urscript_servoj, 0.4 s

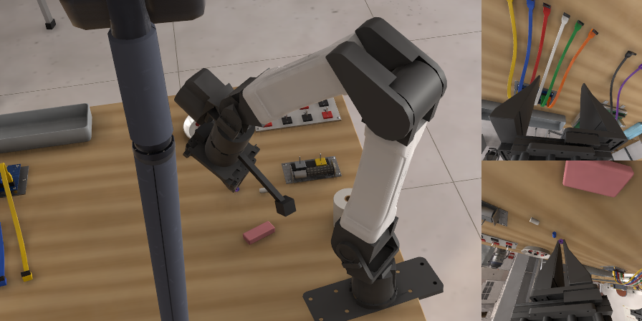R joints 34 -11 138 22 102 -5, 320 -171 37, 53 11 -84, -52 82 -23, 7. L joints 2 24 77 79 92 -1, 396 297 113, 1 4 -100, 4 100 4, 75. Camera -633 54 925, 74 -19 -65, -31 -95 -8
servoj([0.5989, -0.1903, 2.4052, 0.3900, 1.7845, -0.0917]) # right
rq_move(232) # right
servoj([0.0291, 0.4177, 1.3475, 1.3723, 1.6065, -0.0094]) # left
rq_move(0) # left

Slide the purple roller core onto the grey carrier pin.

servoj([0.5282, 0.1590, 1.9829, 0.8977, 1.9069, -0.3639]) # right
rq_move(255) # right
